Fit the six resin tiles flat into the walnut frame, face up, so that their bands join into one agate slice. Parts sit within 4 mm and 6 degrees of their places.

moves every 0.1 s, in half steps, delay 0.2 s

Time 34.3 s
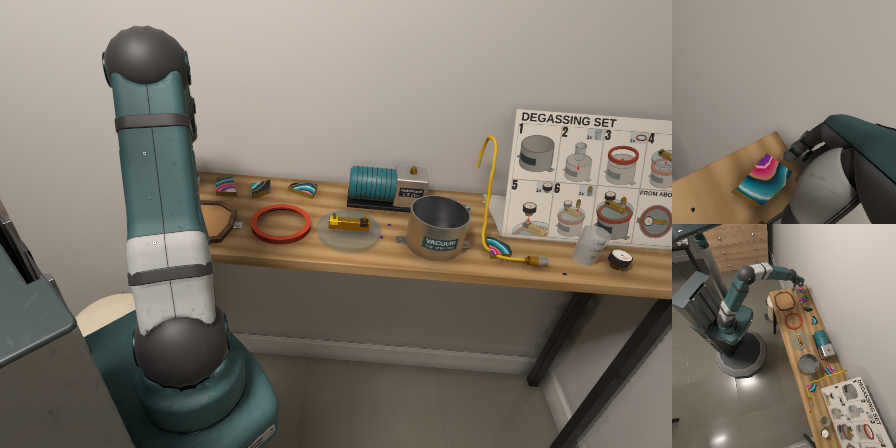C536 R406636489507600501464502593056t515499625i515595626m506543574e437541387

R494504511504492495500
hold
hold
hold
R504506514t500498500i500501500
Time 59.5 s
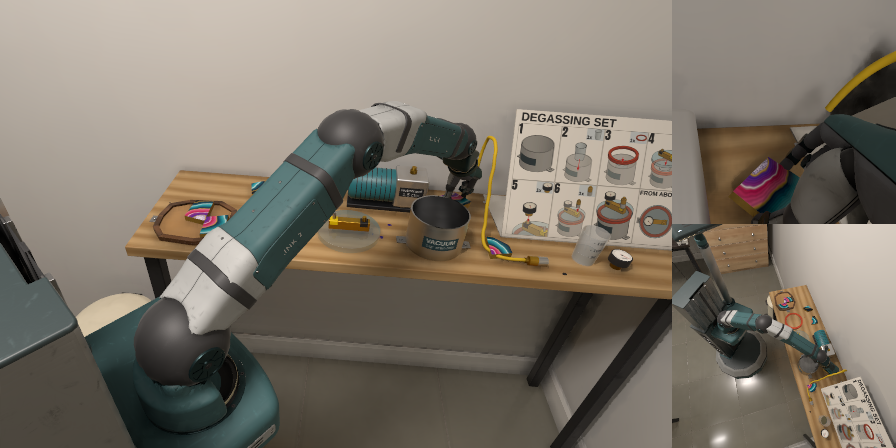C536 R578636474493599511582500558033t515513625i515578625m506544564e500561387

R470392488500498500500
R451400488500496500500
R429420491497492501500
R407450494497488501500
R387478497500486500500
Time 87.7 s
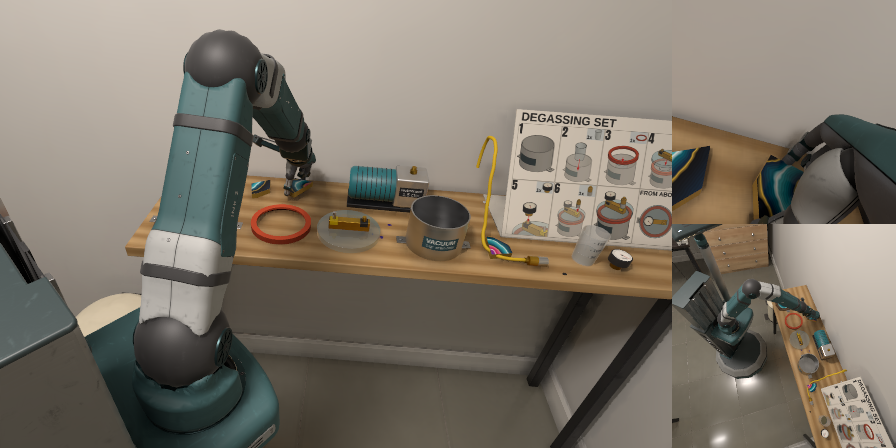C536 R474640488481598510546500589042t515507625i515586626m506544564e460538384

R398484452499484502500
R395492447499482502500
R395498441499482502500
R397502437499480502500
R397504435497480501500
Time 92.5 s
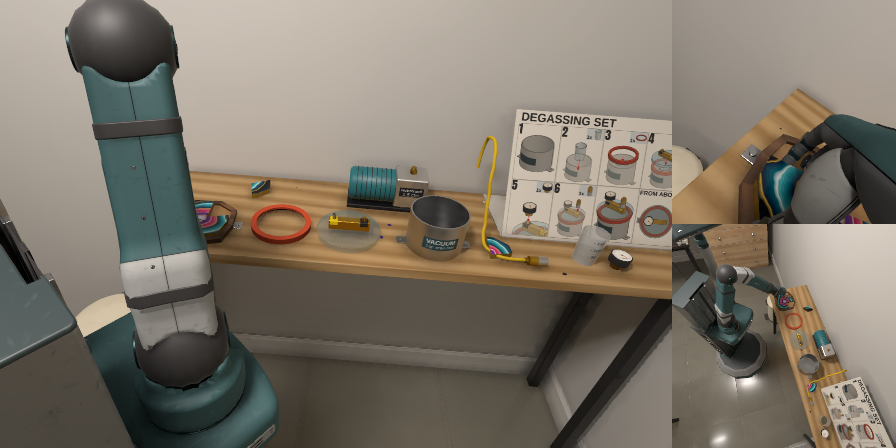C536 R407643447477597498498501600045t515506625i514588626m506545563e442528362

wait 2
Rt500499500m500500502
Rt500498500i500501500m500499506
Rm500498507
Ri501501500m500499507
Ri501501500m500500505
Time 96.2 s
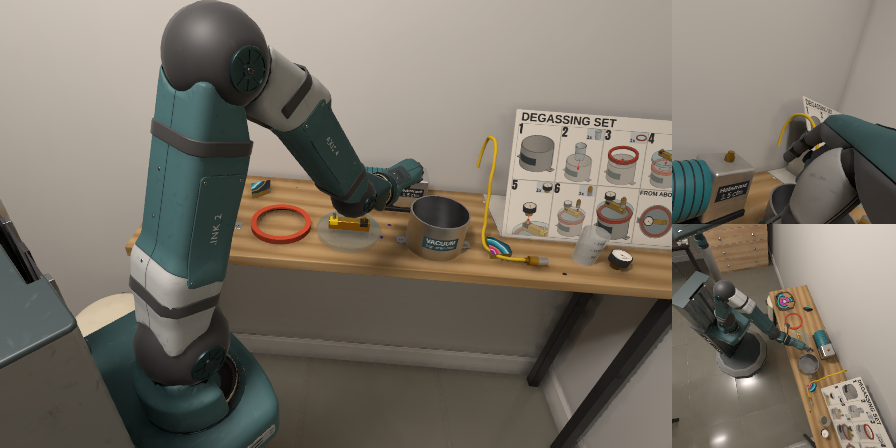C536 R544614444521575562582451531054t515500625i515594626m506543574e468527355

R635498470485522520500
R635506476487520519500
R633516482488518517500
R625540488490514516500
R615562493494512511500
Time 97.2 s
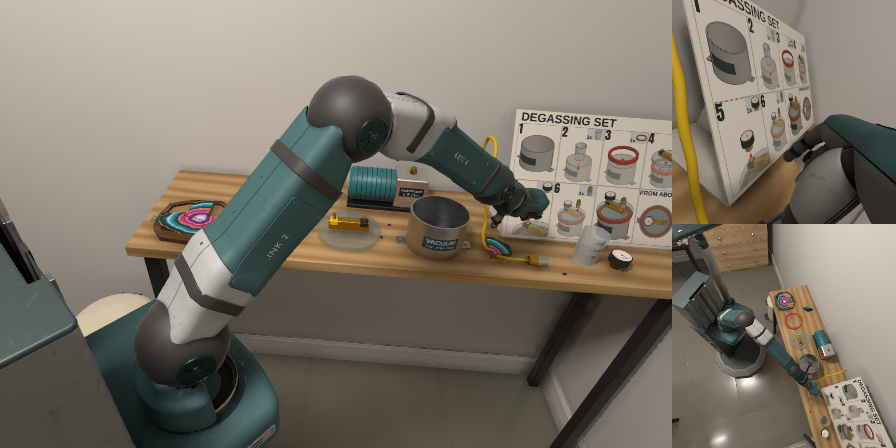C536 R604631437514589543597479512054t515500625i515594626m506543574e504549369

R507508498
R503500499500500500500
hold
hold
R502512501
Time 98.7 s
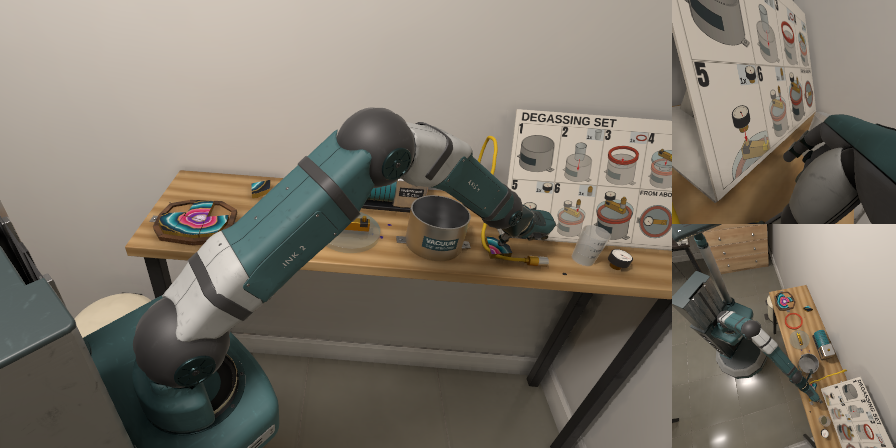C536 R610640437514589543597480510055t516498625i515594626m506543574e509556371

R534508499t497502500
R532508498501502498500t496504500
R526508498
R517508499t495505500
Rt495505500
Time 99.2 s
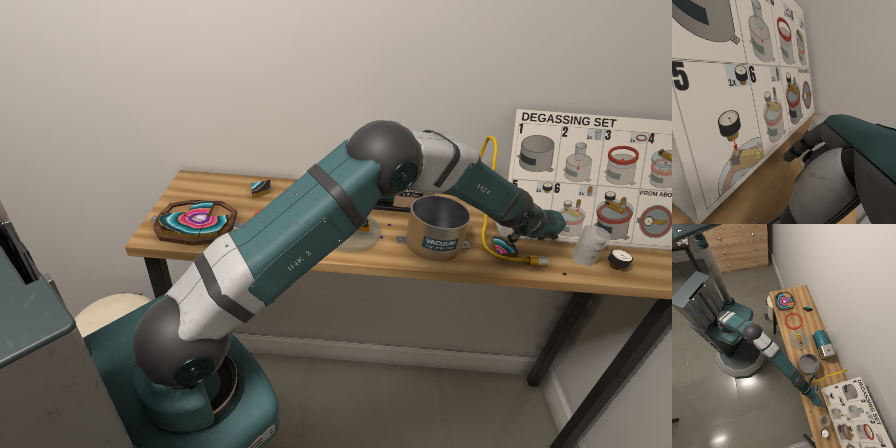C536 R617640438515589543598480508057t517497624i515594626m506543574e513561372

hold
Rt495503500
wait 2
R501502496t498507500i500491500
R499494497t499507500
R492486497500500500500t500506500i500497499
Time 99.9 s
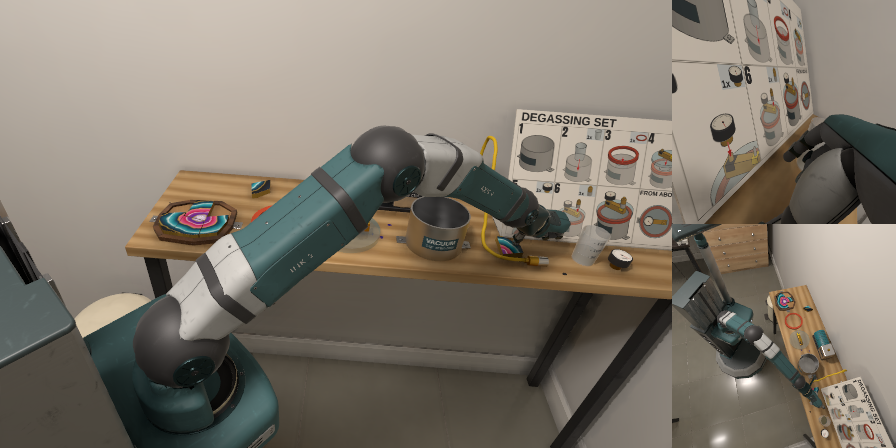C536 R618640438515589543598480508053t516500624i515594626m506543574e513562372

R484482497501500503500t501501500i500501500
R475488498501502509500t500506500i500496500m500500499
R467498497501506515500t500501500i500499500m499500500
R459508497504508520500t500504500i500495500m500500499
R456514498503510522500t500499500i500501500m500500501
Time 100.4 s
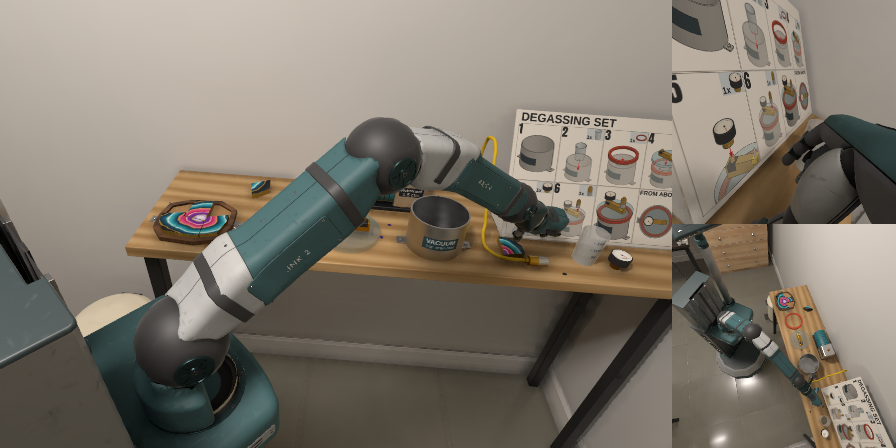C536 R614638437512589543599484506041t515509624i515585626m506543574e510557371

R463522498502508520500
R473524497502506513500i500501500
R486522497
R496520501499500502500
R500516500
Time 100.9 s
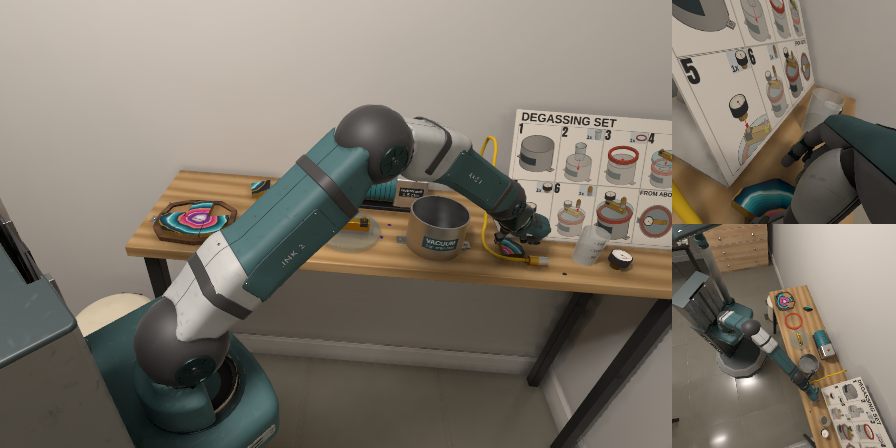C536 R604643436501589545600500499041t515509624i515585625m506543575e508555371

R502510501
R500506500
R500502500
hold
hold
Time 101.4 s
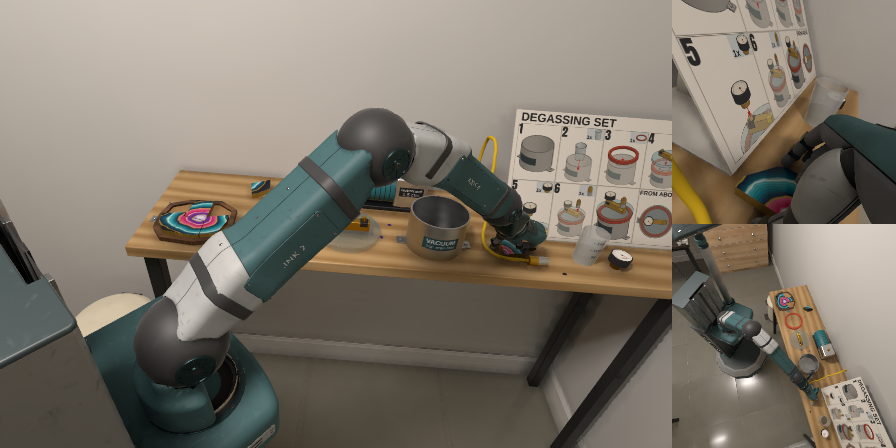C536 R604646436500589545600500499041t515508624i515585625m506543575e509556371

Rt500512500i500488500
hold
Rt500511500i500489500
Rt500499500i500499500m500500499
Rm500500498
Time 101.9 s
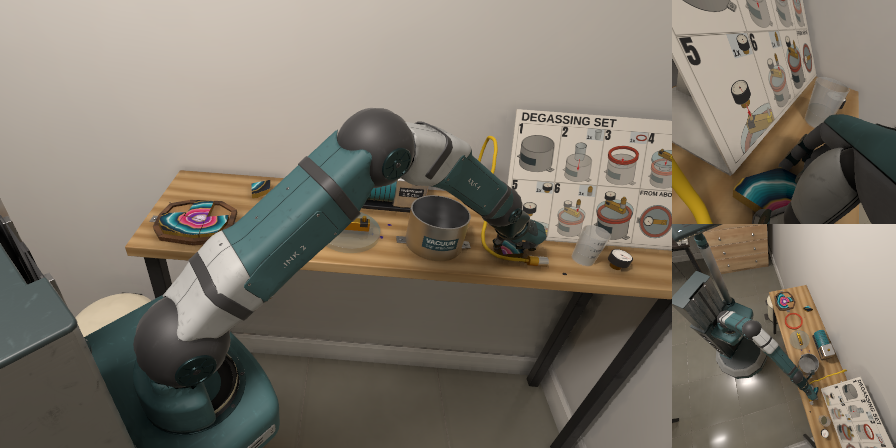C536 R604646436500589545600500499029t515516625i515577626m506543575e509556371

R500500500498498499500i500499499m500500497
R500500500496496501500t500503499i500496499m500500497
Rt500504500
R500500500500500500500i500497500
Rm500500499
hold
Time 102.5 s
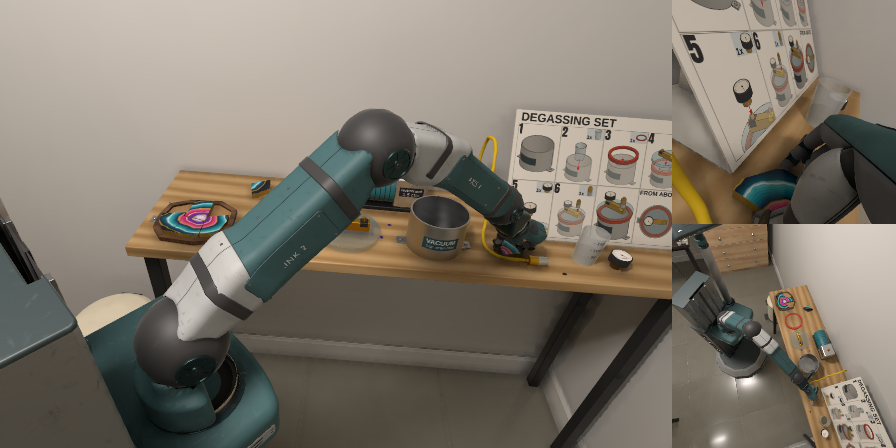C536 R604646436500590543600500501029t515516625i515576625m506543571e509556371

Rt501507499i501493499
Rt501511498i501489498m500500497
R500498500t501512498i502488498
R500492500t500513498i501487498m500500497
R499486502m500500497
R497480501t501512498m500500497
R491466501m500500497
R482448498500498500500
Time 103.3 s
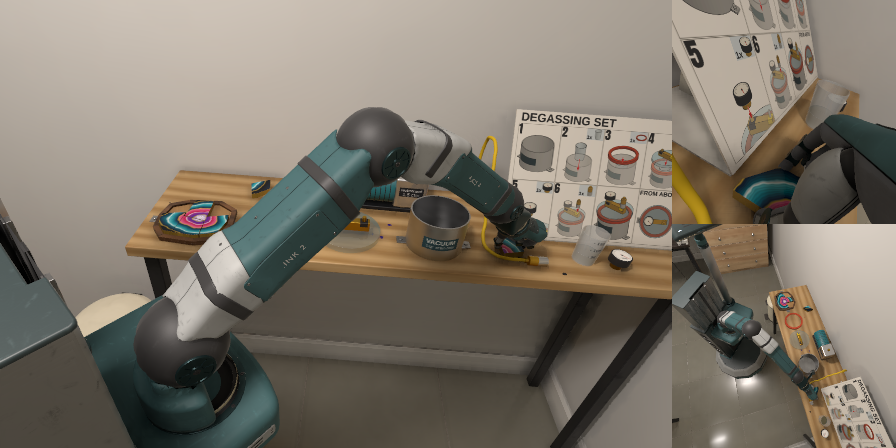C536 R604644437500590544600500501028t514517624i515575625m506544566e508555371

R475436500m500501498
R469432504500496500500
R463432510500496500500
R453436514500494500500
R440440520500492500500
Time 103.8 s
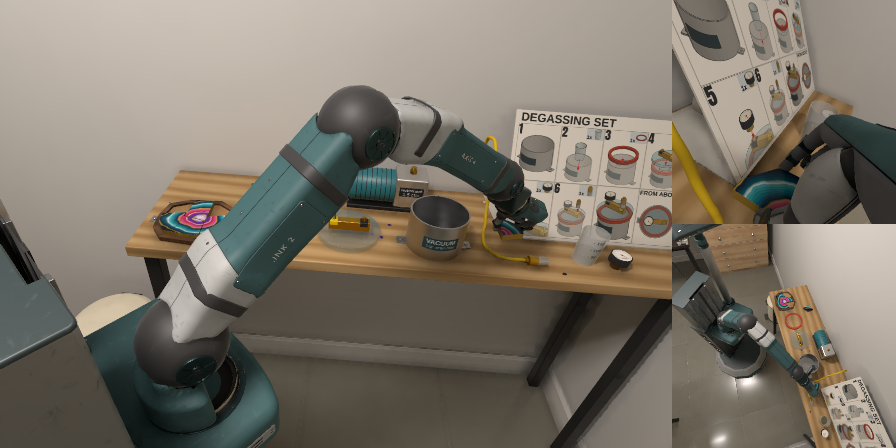C536 R597628437499590544600500503028t515517624i515575625m506545563e499545367

R425448527499490502500
R409458532499486502500
R393472535499484502500
R381484538500482500500
R373492539500480500500
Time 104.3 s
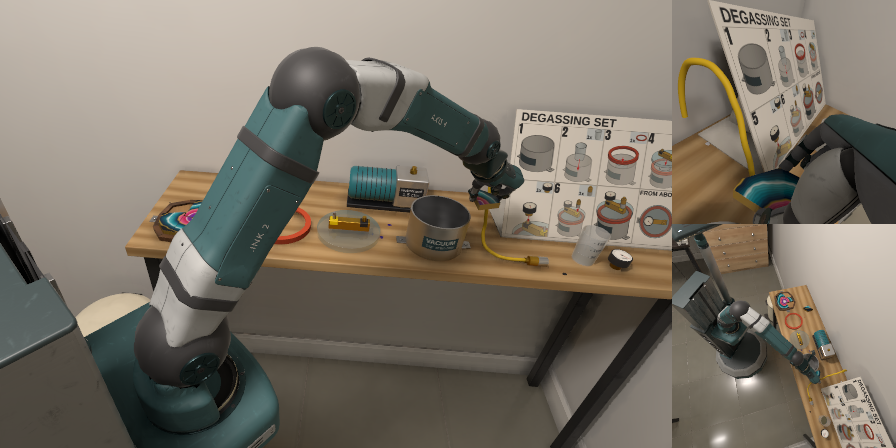C536 R577614443495590543599500512028t515517624i515575625m506545563e485535364

R368498541499478502500
R365502543499476502500
R365504543499476502500
R364504545499474502500
R365504549499472502500
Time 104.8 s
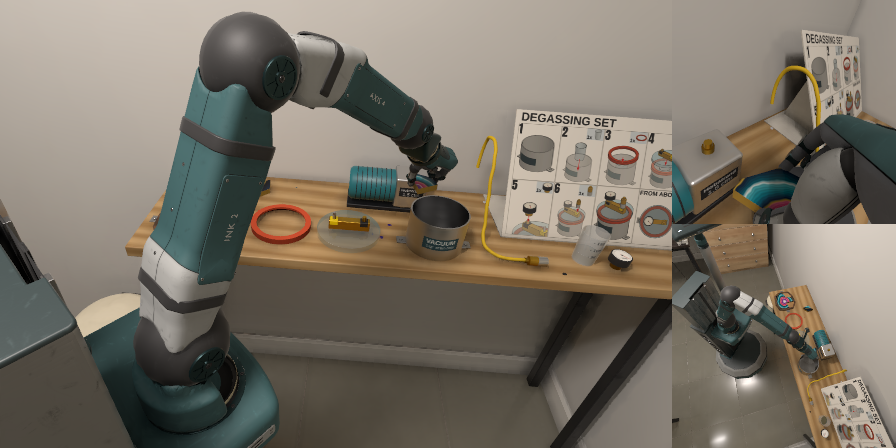C536 R539613454486590541594500534028t515517624i515575625m506545563e469528359

R367506554499472502500
R372514560499472502500
R378526566500472500500
R391544571502476501500
R410564573501480503500
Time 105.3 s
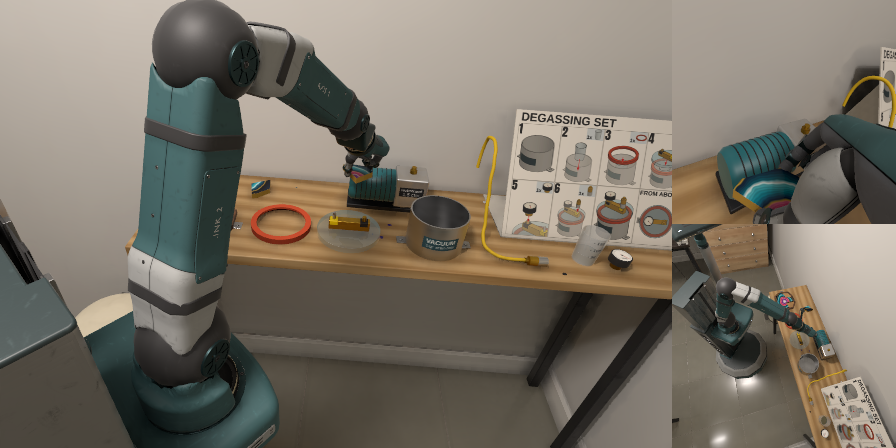C536 R509616466477590536584500554028t515517624i515575625m506545563e462528361

R431578567499484502500
R450586559500488500500
R467582548502492501500
R483570538502496501500
R493554525502498501500
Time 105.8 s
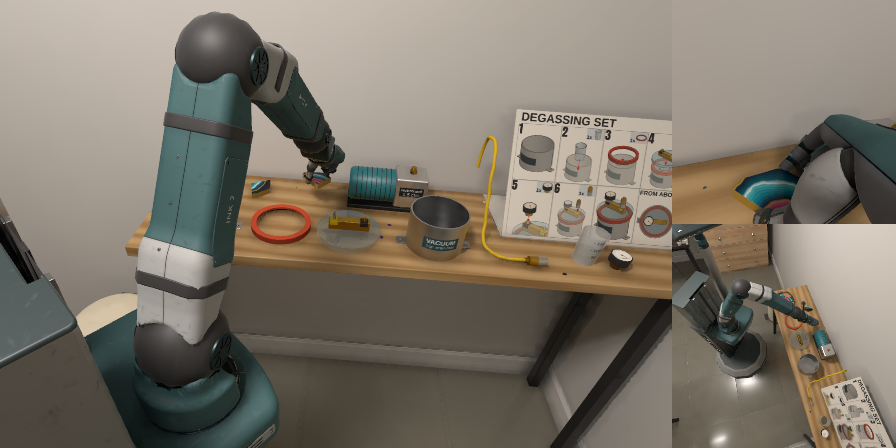C536 R489636484471590532574500567028t515517624i515575625m506545563e464536379

R496534511t500512498i502488498
R497518501
R501512498
hold
hold
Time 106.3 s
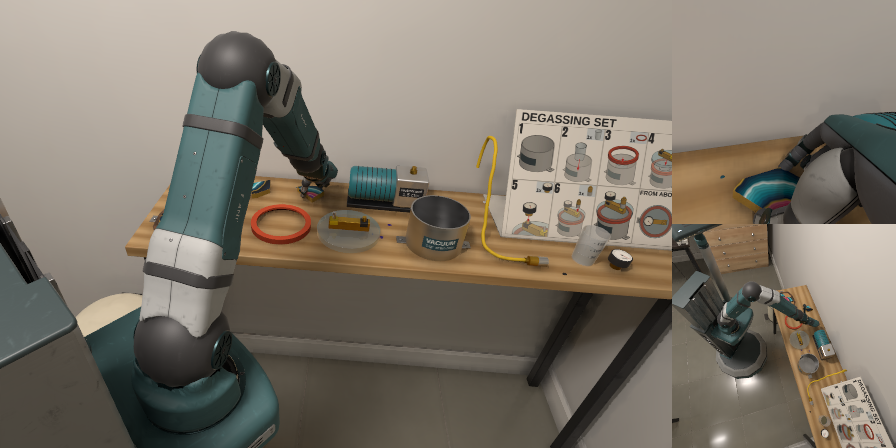C536 R488645487470590532573500568028t514517624i515575625m506545563e466540386

R500500500
hold
hold
Rt501509499i501490499
Rt501507499i500492499
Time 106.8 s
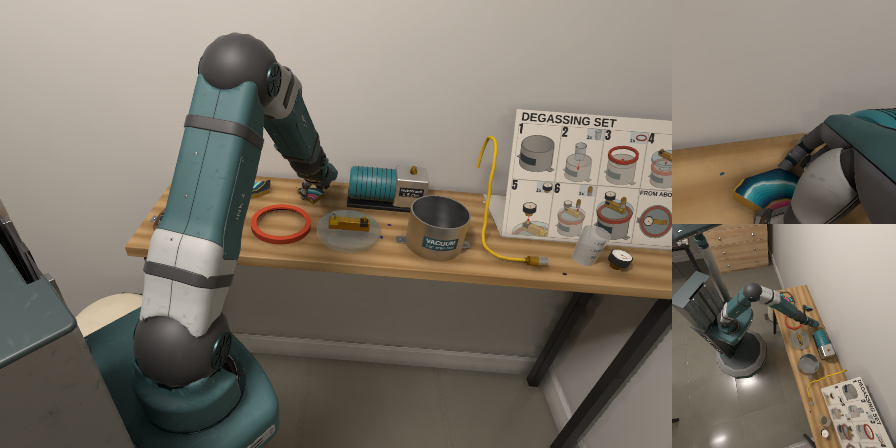C536 R488646487470590532574500568028t514517624i516575625m506545563e466540386

R501500498503504503500t501506499i500494499m500500501
R501502496510510508500t501505500m500500502
R502502494520520515500t501504500i501495500m500500503
R503504492528528522500i500496500
R503506492535528522500t500504500m500499503
R503506492537524521500
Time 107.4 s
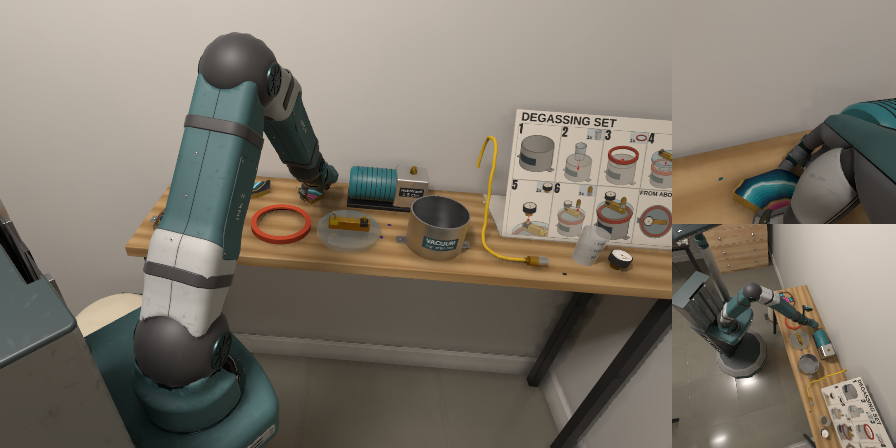C536 R488646487467583545581500559029t515516624i515576626m506545565e466540386

R502506494530518517500m500500502
R501504496520510511500i501497500m500500502
R501502498509504505500t500503500
hold
Ri500496499m500500501
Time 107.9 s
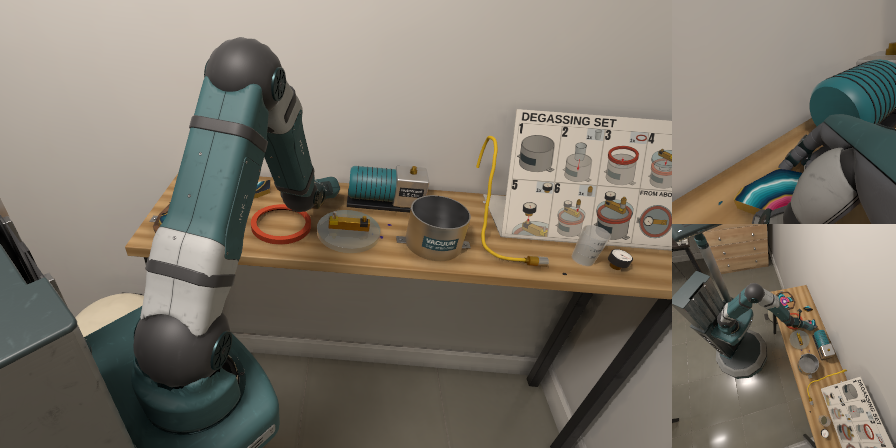C536 R489646486466563570590500545029t515516624i515576626m506544568e467542388

hold
Ri500498500
Rt500501500i500499500
Rt500499500i500501500m500500499
Rt500497500i500503500
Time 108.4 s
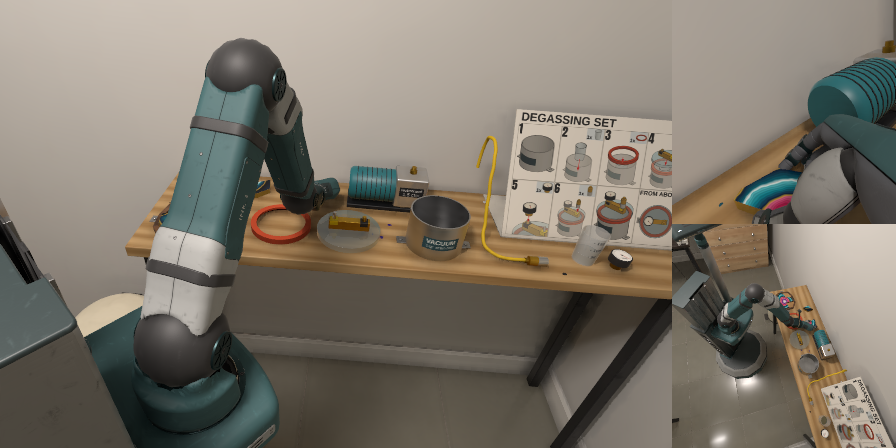C536 R489646486466563570590500544031t515515625i515577626m506544569e467542388

Rt500495500i500505500
Rt500484500i500517500m500500502
R500500500i500516500m500500504
Rt500490499m500500504
Ri500503499m500500503
Rm500500502
R500498500
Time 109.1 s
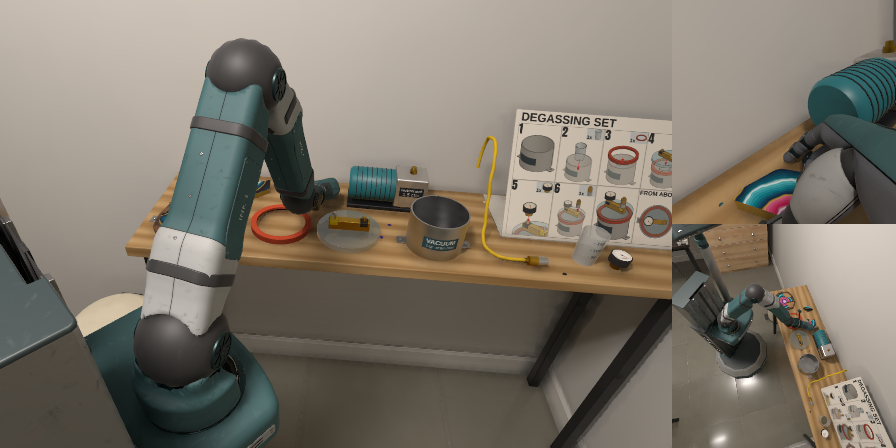C536 R489646486466563570590500544055t515499624i515594626m506544573e467542388

R500494500
R500490500t501500500
R500484500
R500478500496498499500
R499478502486492493500
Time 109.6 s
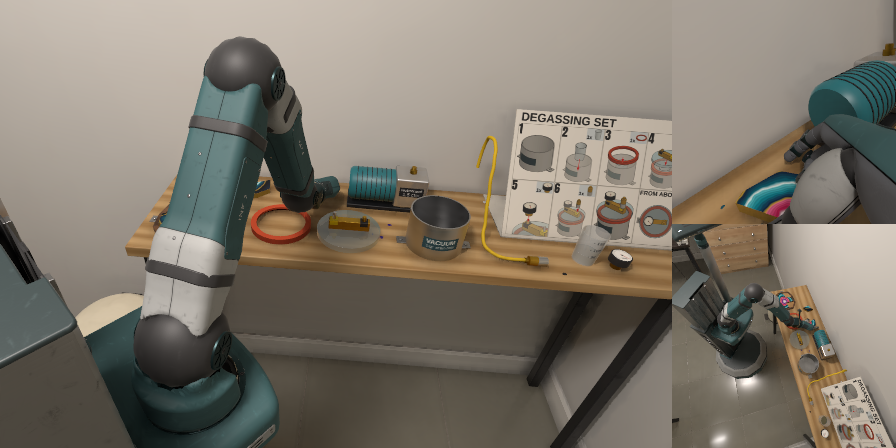C536 R489644486466563570590500544055t515499624i515594625m506544574e467541387

R499482504474486485500
R498488506463476477500
R497490508457466471500
R496494507457458466500
R493494508461452466500
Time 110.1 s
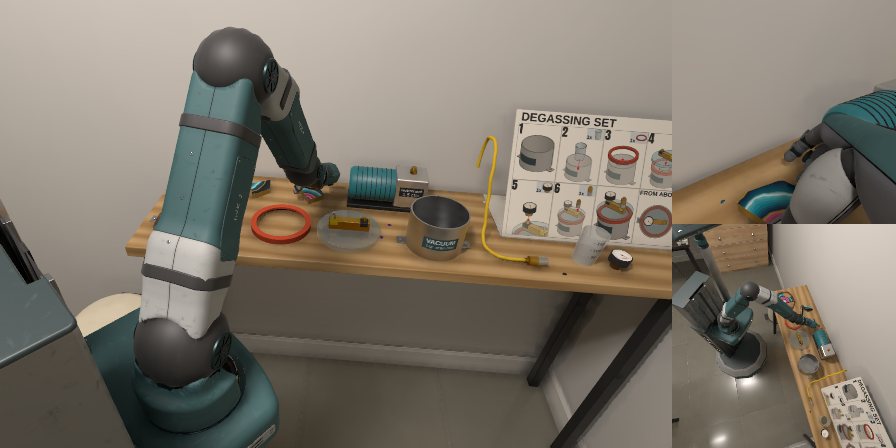C536 R488641486468584544580499560055t515499624i515595625m506544574e465538383

R493496508468450464500
R492498506472446463500
R492498504479444463500
R490498503483444463500
R489498502488442462500
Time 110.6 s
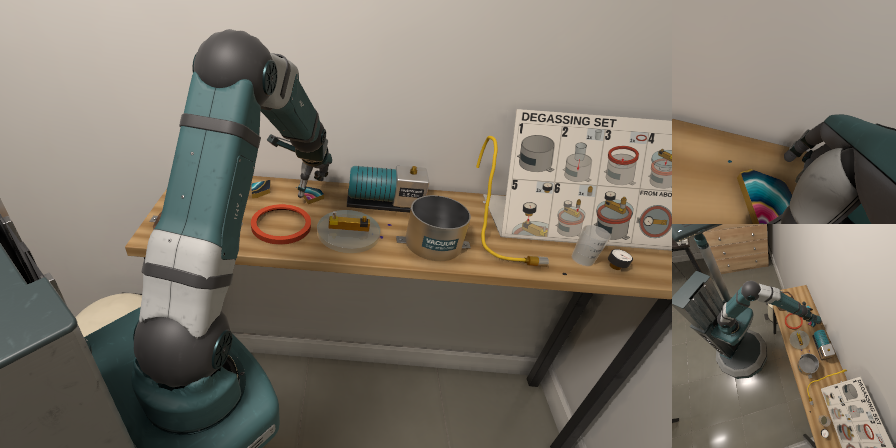C536 R487640486489599506542499591055t515499624i515595625m506544574e464540385

R489498502493442459500
R489500501497444459500
R490502499500444458500
R489502496505446455500
R489502494512448453500
